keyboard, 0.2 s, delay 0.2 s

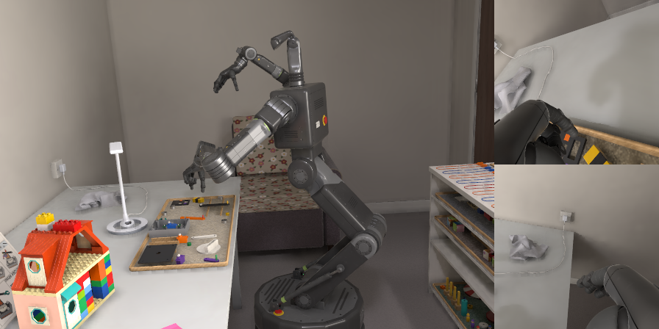R -122 218 2478, -12 91 -40, -96 0 29, 96, tips 15 -12 123, 21 106 124, 4 106 125, -13 107 122, -28 104 102. L -271 624 2106, 1 100 1, 72 1 -70, 40, tips 15 -9 124, 15 -85 126, 7 -44 74, -10 -41 65, -22 -39 59. Base. Camera 696, -2 24 97, 100 7 0

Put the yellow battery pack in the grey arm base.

L> f6 q6 x1
